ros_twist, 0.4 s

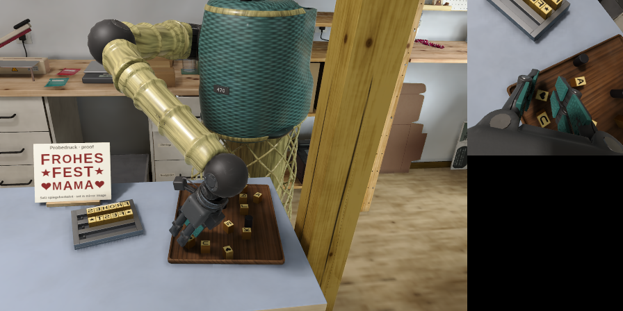R 702 202 888, -10 -49 -87, -98 21 0, 34. Base. Camera 1269 607 1460, -79 -40 -47, -48 88 4

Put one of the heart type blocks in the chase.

twist: {linear: {x: 0.001, y: 0.000, z: -0.001}, angular: {x: 0.00, y: 0.00, z: 0.00}}
gripper: {position: 0.002}
cmd_vel: {linear: {x: 0.000, y: 0.000}, angular: {z: 0.000}}
